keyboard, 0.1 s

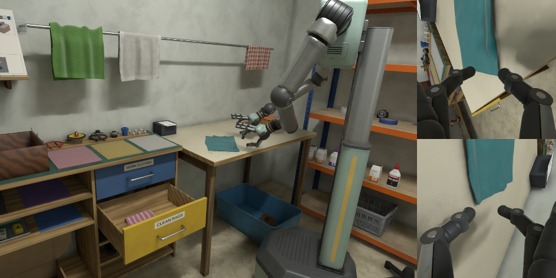R 235 459 1787, -79 62 -3, -62 -79 0, 31, tips 0 -25 145, 23 98 133, 0 24 147, -23 102 129. L 245 461 1529, -72 61 33, 61 78 -12, 32, tips 0 26 145, 23 -103 129, 0 -24 147, -23 -102 129. Base. Camera 1286, 2 29 96, 100 -6 0

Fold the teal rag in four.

R> x1 L> x1
